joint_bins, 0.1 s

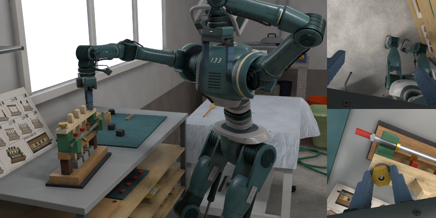R joints 104 22 -98 59 -77 94 -136, 588 -160 226, 0 0 -100, 12 99 0, 27. L joints -6 124 45 109 -43 107 -137, 299 297 419, 0 0 -100, 0 -100 0, 110. Torso joints 406. Base. Camera 1076 1310 613, -48 -84 -26, -87 50 -2

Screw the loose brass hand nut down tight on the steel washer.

130 128 124 128 131 126 171 39 128 128 128 128 128 128 128 255 128 128 128 128
